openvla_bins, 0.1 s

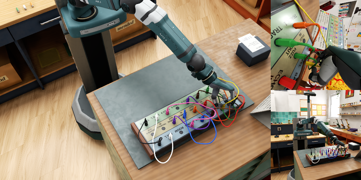R 383 74 1205, 12 98 18, 99 -12 -1, 9, tips 18 30 106, 18 64 108, 6 43 74. Base. Camera 1147, -7 -58 -81

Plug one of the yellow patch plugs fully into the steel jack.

128 128 128 128 127 127 22 128 129 128 128 128 128 128 128 128 128 128 128
